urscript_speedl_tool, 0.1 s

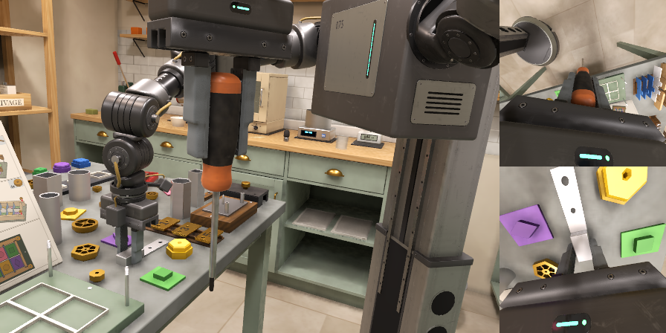R -219 373 694, 0 100 0, 89 0 -46, 28. L -24 59 321, 0 100 0, -82 0 -57, 29. Base. Camera 388, 2 24 97, 100 -7 0

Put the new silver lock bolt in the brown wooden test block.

speedl(in_tool([0.008, -0.002, -0.027, 0.00, 0.00, 0.00]), a=5) # right
rq_move(255) # right
speedl(in_tool([0.000, 0.000, 0.000, 0.00, 0.00, 0.00]), a=5) # left
rq_move(255) # left
set_base([0.000, 0.000, 0.00])
